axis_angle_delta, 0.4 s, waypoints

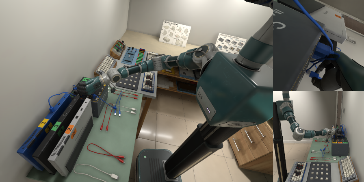R 673 -204 186, 95 -15 -29, 16 99 1, 3, tips 17 34 124, 16 58 125, 7 45 63, -10 43 56, -22 41 51. Base. Camera 440 328 716, -14 -72 -68, -99 4 16

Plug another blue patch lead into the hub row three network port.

position: 0.0 0.6 -0.4; rotation: -0.88 -0.04 -0.48 1.7; gripper: 0.0; thumb: 0.3 1.7 -0.6; index: 0.3 -1.8 -0.7; middle: 0.0 0.0 0.0; ring: 0.0 0.0 0.0; little: 0.0 0.0 0.0
base: 0.0 0.0 0.0
